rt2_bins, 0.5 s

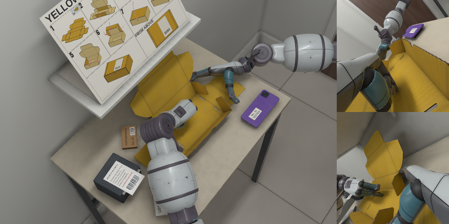R 826 -52 42, -26 92 -30, 96 25 -9, 119, tips 21 -40 133, 30 158 133, 6 156 135. L 854 74 22, 31 -26 -92, 7 97 -25, 0, tips 29 -55 100, 28 -50 149, 8 -54 93. Base. Camera 323 661 1338, 38 -37 -85, -75 -66 -5

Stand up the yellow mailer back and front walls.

0 112 140 123 130 113 83 0 128 128 128 128 126 129 128 128 128 128 128 128 128 128 128 255 128 128 128 128 128 128 128 128 128 128 128 128
